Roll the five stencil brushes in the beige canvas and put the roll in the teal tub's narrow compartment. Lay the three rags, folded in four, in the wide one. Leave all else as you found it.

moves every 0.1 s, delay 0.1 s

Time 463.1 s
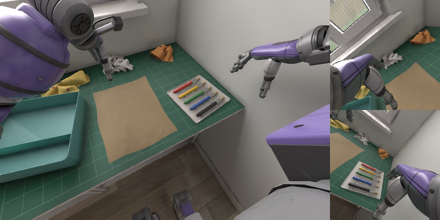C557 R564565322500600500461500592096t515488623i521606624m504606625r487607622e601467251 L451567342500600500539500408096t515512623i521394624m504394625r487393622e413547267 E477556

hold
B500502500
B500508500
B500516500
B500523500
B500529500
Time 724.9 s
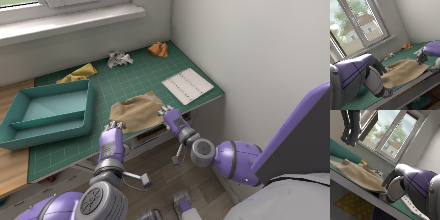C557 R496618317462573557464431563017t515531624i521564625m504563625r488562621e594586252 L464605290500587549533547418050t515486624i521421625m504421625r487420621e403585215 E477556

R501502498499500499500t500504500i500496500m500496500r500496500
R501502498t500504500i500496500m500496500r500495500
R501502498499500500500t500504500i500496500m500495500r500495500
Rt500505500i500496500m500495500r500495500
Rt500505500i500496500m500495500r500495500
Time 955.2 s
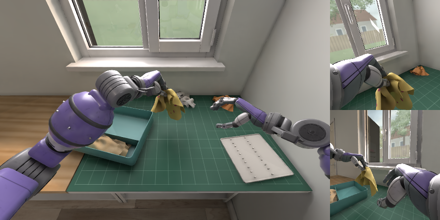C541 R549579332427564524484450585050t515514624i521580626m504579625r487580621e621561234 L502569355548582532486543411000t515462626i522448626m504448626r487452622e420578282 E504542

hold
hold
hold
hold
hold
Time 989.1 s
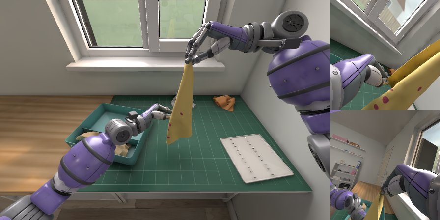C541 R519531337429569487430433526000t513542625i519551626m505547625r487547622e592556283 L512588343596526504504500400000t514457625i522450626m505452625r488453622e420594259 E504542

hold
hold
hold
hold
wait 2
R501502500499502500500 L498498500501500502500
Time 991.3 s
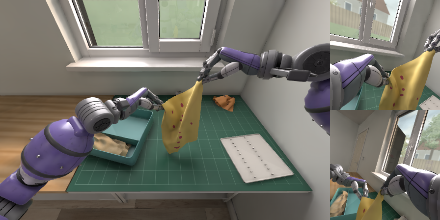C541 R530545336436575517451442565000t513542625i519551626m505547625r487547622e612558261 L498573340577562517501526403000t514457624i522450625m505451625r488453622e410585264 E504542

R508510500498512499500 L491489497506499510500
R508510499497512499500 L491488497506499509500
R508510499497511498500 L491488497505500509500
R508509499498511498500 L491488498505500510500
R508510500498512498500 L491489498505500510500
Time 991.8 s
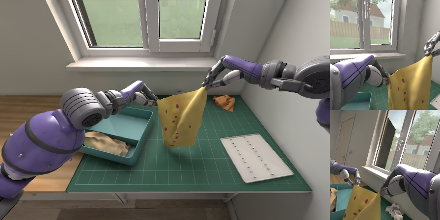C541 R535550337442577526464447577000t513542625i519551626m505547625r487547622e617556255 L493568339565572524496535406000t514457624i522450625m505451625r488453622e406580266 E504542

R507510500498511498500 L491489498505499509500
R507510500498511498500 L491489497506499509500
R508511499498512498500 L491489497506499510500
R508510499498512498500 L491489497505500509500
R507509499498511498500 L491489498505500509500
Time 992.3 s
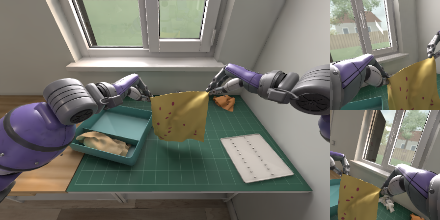C541 R539556337452580535479450584000t513542625i519551626m505547625r487547622e618556251 L487562338551579533491543410000t514457624i522450625m505451625r488453622e403575269 E504542

R505507500498509499500 L493491498504500508500
R504506500498507499500 L495493498503500506500
R503503500
hold
hold
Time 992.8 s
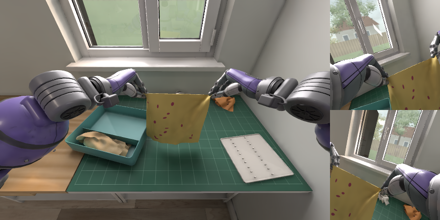C541 R541558337457582538489453588000t513542625i519551626m505547625r487547622e618558250 L484559337544582537486547413000t514457624i522450625m505451625r488453622e401570271 E504542

hold
hold
hold
hold
hold
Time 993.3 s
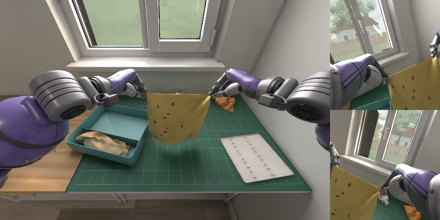C541 R541558337457582538488453588000t513542625i519551626m505547625r487547622e618558250 L484559337544582537487547413000t514457624i522450625m505451625r488453622e401571271 E504542

hold
hold
hold
hold
hold
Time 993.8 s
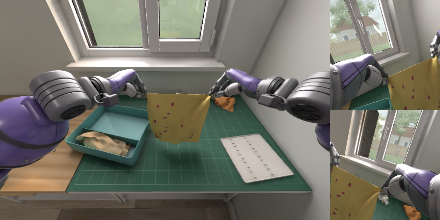C541 R541558337457582538488453588000t513542625i519551626m505547625r487547622e618558250 L484559337544582537487547413000t514457624i522450625m505451625r488453622e401571271 E504542

hold
hold
hold
hold
hold
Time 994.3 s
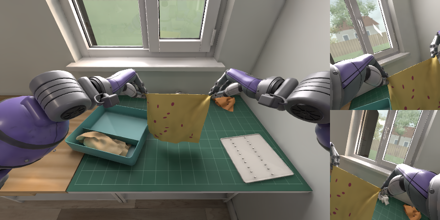C541 R541558337457582538488453588000t513542625i519551626m505547625r487547622e618558250 L484559337544582537487547413000t514457624i522450625m505451625r488453622e401571271 E504542

hold
B498500500
B488500500
B474500500
B459500500
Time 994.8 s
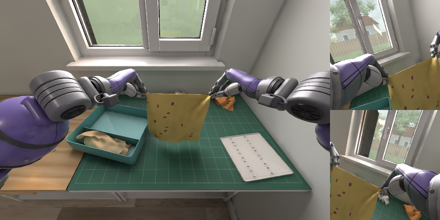C541 R541559335457582538488454588000t513542625i519551626m505547625r487547622e618558249 L484559336544582537487546412000t514457624i522450625m505451625r488453622e401570269 E504542

B448500500
B440500500
B439500500
B442500500
B449500500
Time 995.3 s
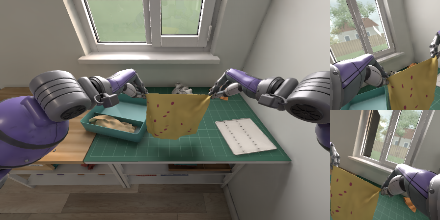C542 R533559328457582538489453588000t513542625i519551626m505547625r487547622e610559245 L476560329544582537486547413000t514457624i522450625m505451625r488453622e393571266 E504542

B461500500
B476500500
hold
L500501504500500500500
hold
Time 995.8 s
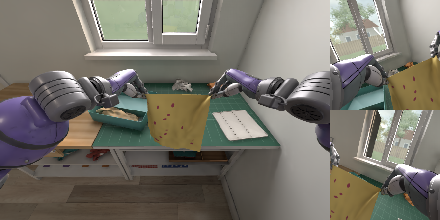C542 R540556336458582539489453587000t513542625i519551626m505547625r487547622e616556249 L483556337544582537486547413000t514457624i522450625m505451625r488453622e399568271 E504542

hold
hold
hold
hold
hold
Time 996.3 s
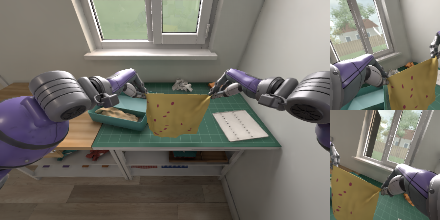C540 R540559337457582538489453588000t513542625i519551626m505547625r487547622e616559250 L483559337544582537486547413000t514457624i522450625m505451625r488453622e399571271 E504542

hold
hold
R500500500 L500500500
hold
hold
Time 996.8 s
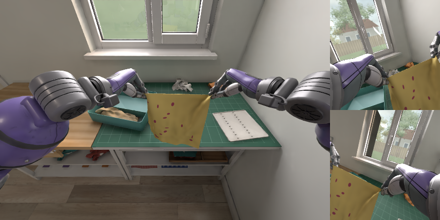C541 R540559336457582538489453588000t513542625i519551626m505547625r487547622e616559250 L483559337544582537486547413000t514457624i522450625m505451625r488453622e399571271 E504542

hold
hold
hold
hold
hold
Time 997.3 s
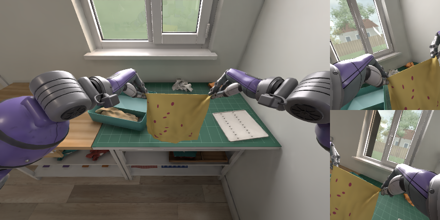C541 R540559336457582538489453588000t513542625i519551626m505547625r487547622e616559250 L483559337544582537486547413000t514457624i522450625m505451625r488453622e400571271 E504542

hold
hold
hold
hold
hold
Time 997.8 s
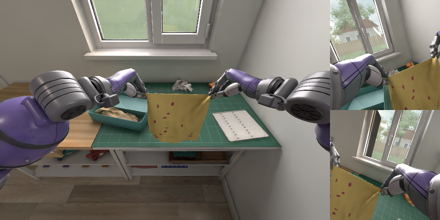C541 R540559336457582538489453588000t513542625i519551626m505547625r487547622e616559250 L483559337544582537486547413000t514457624i522450625m505451625r488453622e400571271 E504542

hold
hold
hold
hold
hold
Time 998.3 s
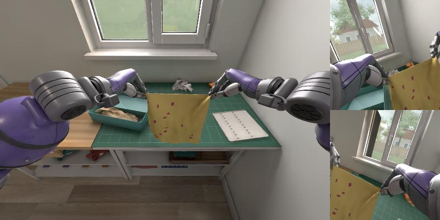C541 R540559336457582538489453588000t513542625i519551626m505547625r487547622e616559250 L483559337544582537486547413000t514457624i522450625m505451625r488453622e400571271 E504542

hold
hold
hold
hold
hold
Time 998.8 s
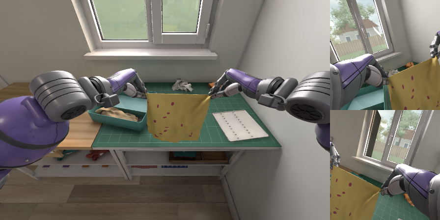C541 R540559336457582538489453588000t513542625i519551626m505547625r487547622e616559250 L483559337544582537486547413000t514457624i522450625m505451625r488453622e400571271 E504542

hold
hold
hold
hold
hold
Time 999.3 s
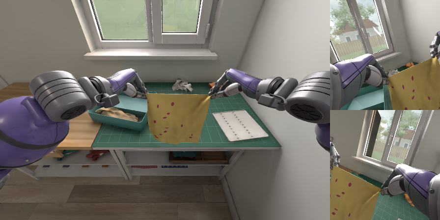C541 R540559336457582538489453588000t513542625i519551626m505547625r487547622e616559250 L483559337544582537486547413000t514457624i522450625m505451625r488453622e400571271 E504542

hold
hold
hold
hold
hold
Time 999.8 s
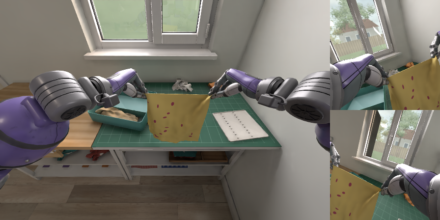C541 R540559336457582538489453588000t513542625i519551626m505547625r487547622e616559250 L483559337544582537486547413000t514457624i522450625m505451625r488453622e400571271 E504542

hold
hold
hold
hold
hold
R500500499499500500500 L500500498499500500500
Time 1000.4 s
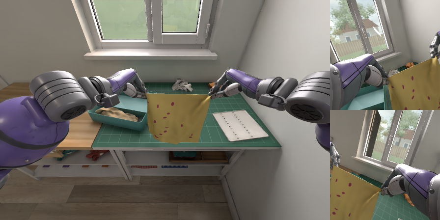C541 R540559336457582538489453588000t513542625i519551626m505547625r487547622e616559250 L483559337544582537486547413000t514457624i522450625m505451625r488453622e400571271 E504542

R500501497497500499500 L500500497498500501500
R500501494496501498500 L500501495496499502500
R500501493495501498500 L500501493495499502500
R500502493494501499500 L500501492494499502500
R500502493494501499500 L500501493494500502500
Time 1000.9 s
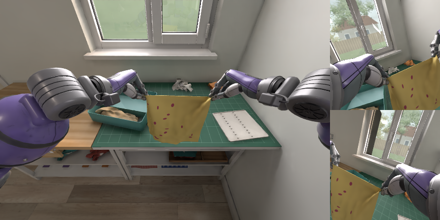C541 R540559334459585534488458590000t513542625i519551626m505547625r487547622e616558250 L483560335542584534486542410000t514457624i522450625m505451625r488453622e400570272 E504542

R500501492494501498500 L500502493494500502500
R500501492494501498500 L500501492494499501500
R500501492494500498500 L501501492494499501500
R500501493494500498500 L501501493494499502500
R500502493494501498500 L500502493495499502500
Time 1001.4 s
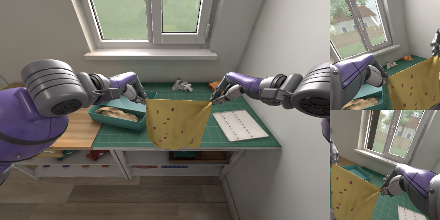C541 R540560330462589526489468594000t513542625i519551626m505547625r487547622e616556252 L483561331539589525487532406000t514456624i522450625m505451625r488453622e401568275 E504542

R499502493494501499500 L500502493495500502500
R499501493495501499500 L500501493494500502500
R500501492495501498500 L500501492494499502500
R500502492494501498500 L501501492494499502500
R500502493494500498500 L501501493494499502500
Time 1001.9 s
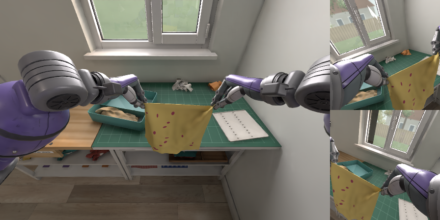C541 R540561326465592517490478597000t513542625i519551626m505547625r487547622e616554254 L483562327536592516487522403000t514456624i522450625m505451626r488453622e403567278 E504542

R499502493494500499500 L500501494494499502500
R500502493494501499500 L500502493494499501500
R500502494494501498500 L500502493494500501500
R500502494494501498500 L500502494495500502500
R500503496496501499500 L500503496496499502500
